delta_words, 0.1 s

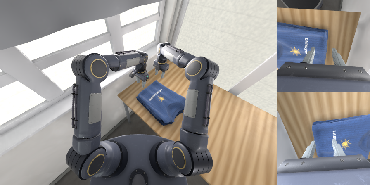R 168 563 575, 4 100 -3, 67 -5 -74, 50. L 17 563 483, 3 100 -4, -68 5 73, 50. Base. Head 0 54. Camera 754, 0 82 58, 100 0 0

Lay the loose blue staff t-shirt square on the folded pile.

R right 26 up 25 near 24 cw 1 tipleft 1 L left 1 up 24 near 10 tipleft 1 B500500500 E500500
